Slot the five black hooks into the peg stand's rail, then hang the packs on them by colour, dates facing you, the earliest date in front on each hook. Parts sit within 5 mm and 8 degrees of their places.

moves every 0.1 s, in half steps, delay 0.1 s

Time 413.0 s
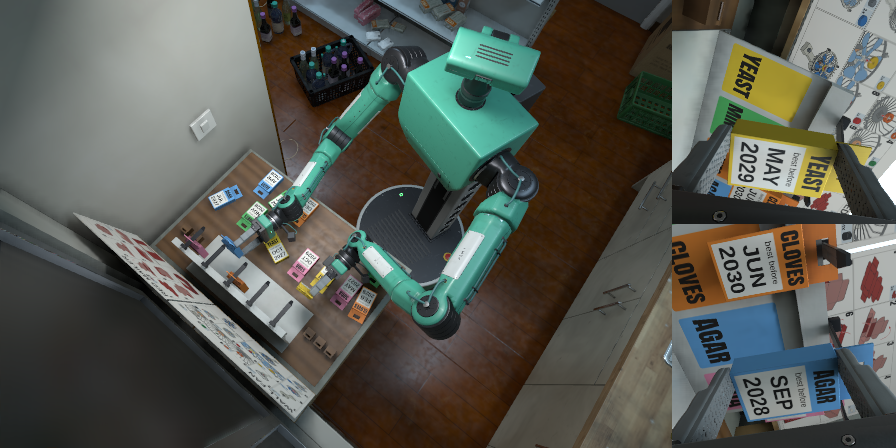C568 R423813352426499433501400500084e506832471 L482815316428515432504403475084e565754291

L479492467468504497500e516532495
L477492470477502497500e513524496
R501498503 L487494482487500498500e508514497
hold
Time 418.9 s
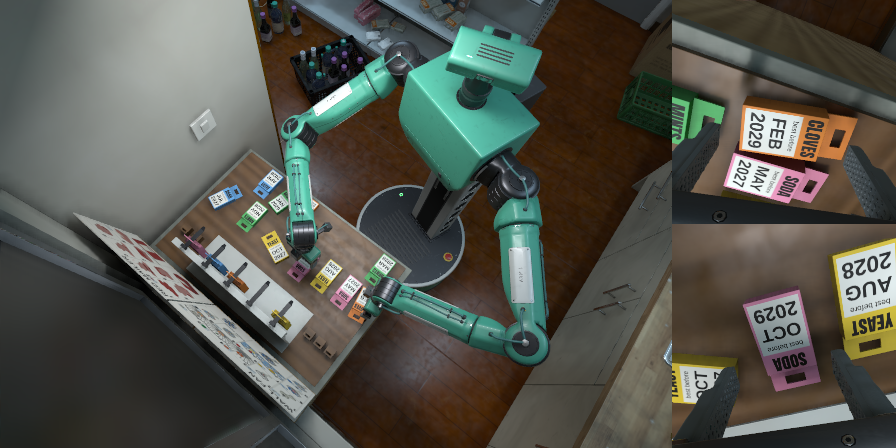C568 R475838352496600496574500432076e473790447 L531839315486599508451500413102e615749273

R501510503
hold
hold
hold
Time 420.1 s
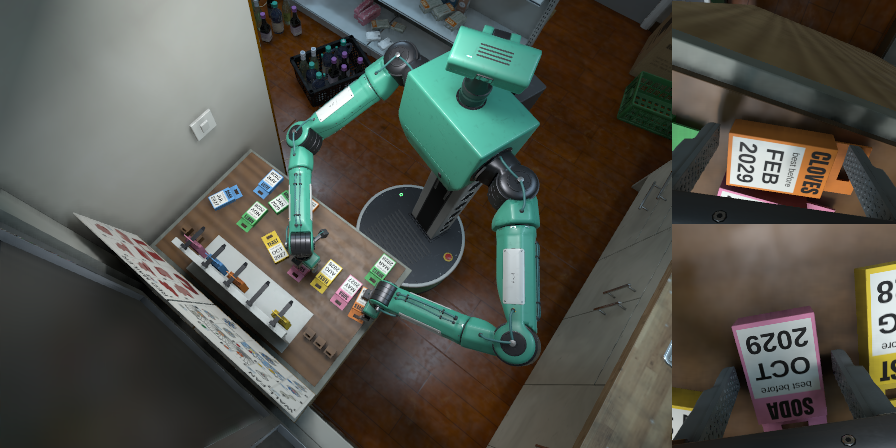C568 R475853352500600500578500437076e476795446 L531851315488599507452500412102e612754274

hold
hold
hold
R498494504496498503500 L499492502496500503500
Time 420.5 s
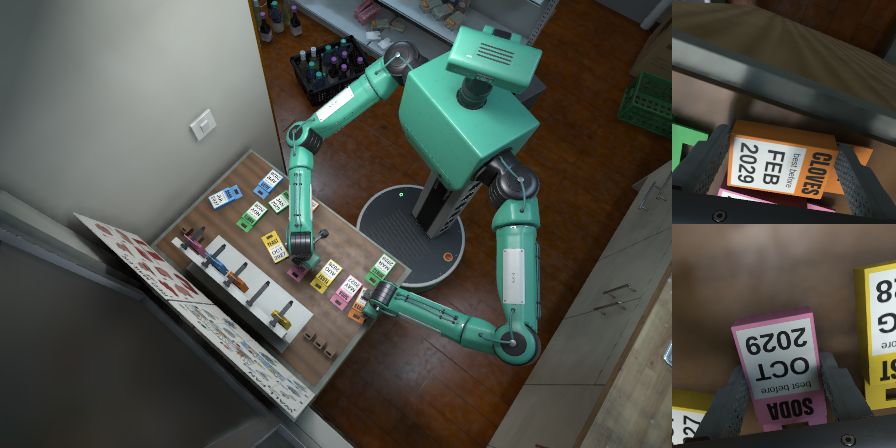C568 R475853352500600500577500436055e477795445 L531851315488599507452500412084e612754274

R491472504486498511497 L497470501487502512497
R481448506477500520500e471488544 L493442501478504522500e520476497
R465436511469502525500e466484559 L486414511472506528500
R452436518467500526500 L474400520470506528500
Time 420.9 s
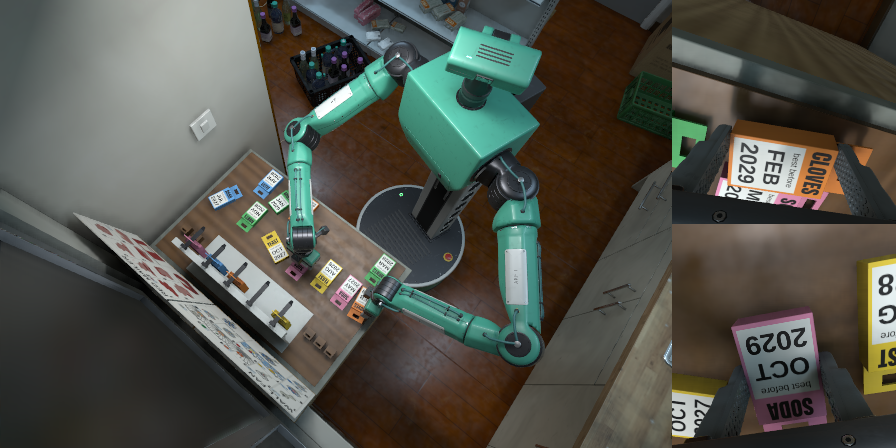C568 R473848352493599491578500437055e474794451 L530845314480598500451490413084e614752273

R439442523467500526500 L452408536470506528500
R435450526469500525500 L433428549469506525500
R430458527469500525500 L416448556469506525500
R428460526467500526500 L406460558468504524500e370506526
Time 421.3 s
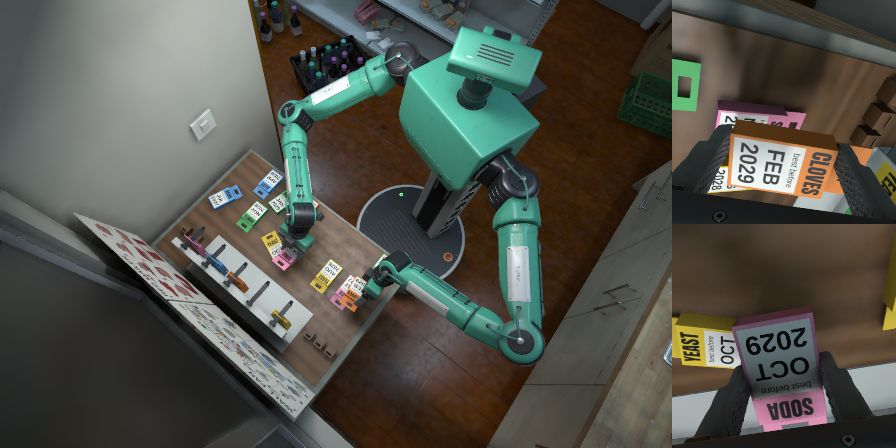C568 R462836356475592469577500437055e468792466 L522827321461590481452462421084e609748274

R427460528467500526500 L403470558467504526500e366510535
R429462529469500527500 L401476558467504526500e366516547
R427466528469500527500 L399482552468504524500e374518555
R426466525469500527500 L398482547468502524500e377516565
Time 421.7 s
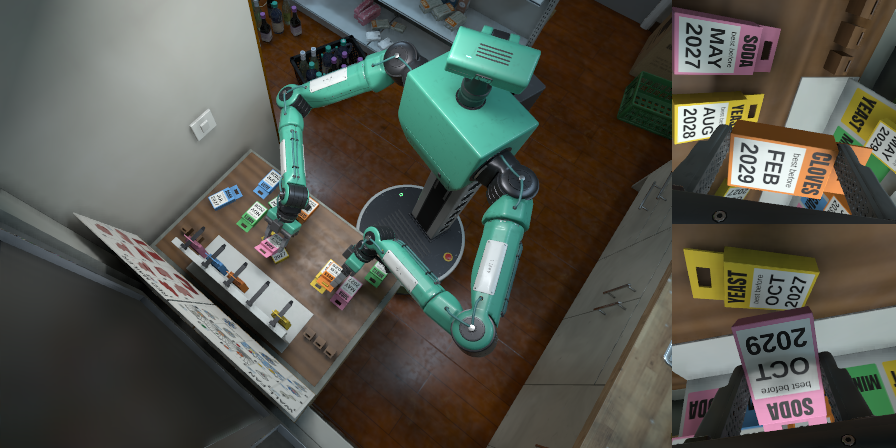C568 R447829362459576450577500437055e467792482 L501821332445575463459437434084e582750281

R426468525467500526500 L395484543466502523500
R425468525467500526500 L395486539466502523500
R423470524469500527500 L394486532466502523500
R425470520469500527500 L393488524466500523500e414514582
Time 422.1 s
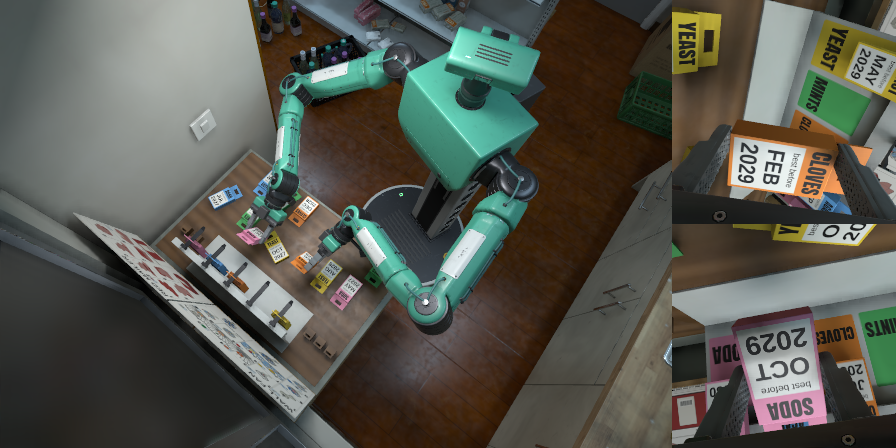C568 R431822367447554435577500437055e469794496 L479818341434554448470418452084e558754295

R425472516467500526500 L392488515464500522500e423510580
R424472513467500526500 L392488501464500522500e433512578
R423474506469500527500 L399490482465498520500e450520567
R425476498469500527500 L411490468465498520500e461520559
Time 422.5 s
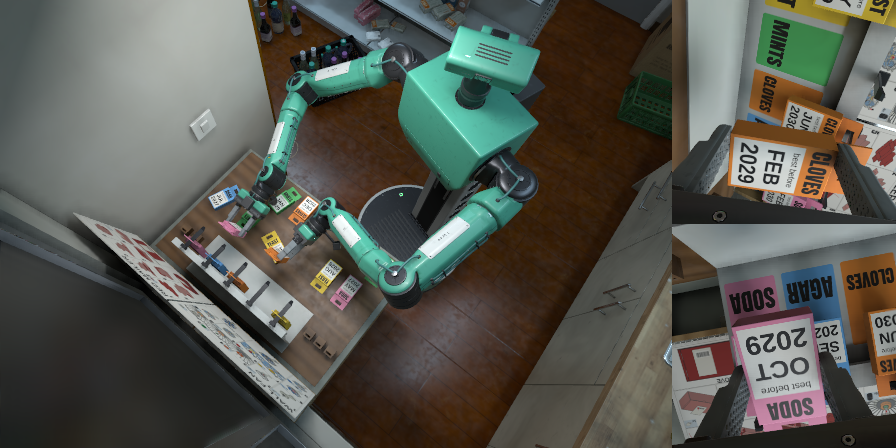C568 R414816371439527426577500437055e475800501 L456816345427528438485405474084e542756312

R437480486472500524500 L435492460468498519500e472520546
R456488480478502518500 L457492460471496517500e483518534
R479492485486502511500 L480494472482498509500
L496496487494500504500
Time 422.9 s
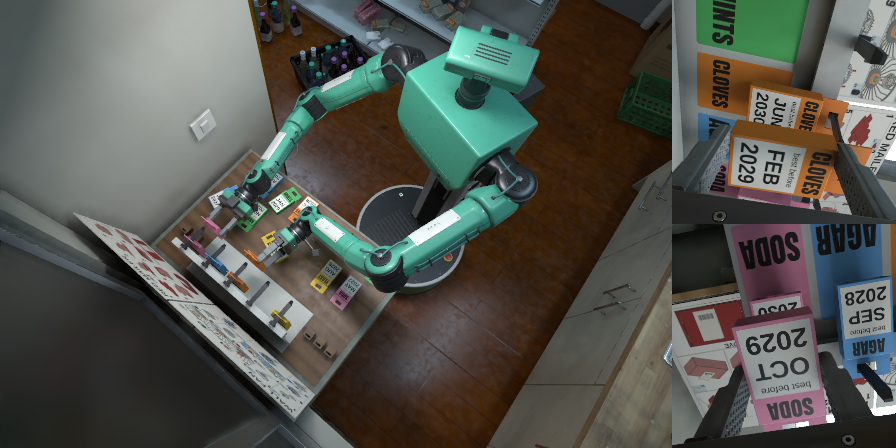C568 R400813369437503423578500437055e484814492 L441814339426503432499400496084e536760322

R502494501
hold
hold
L504498497
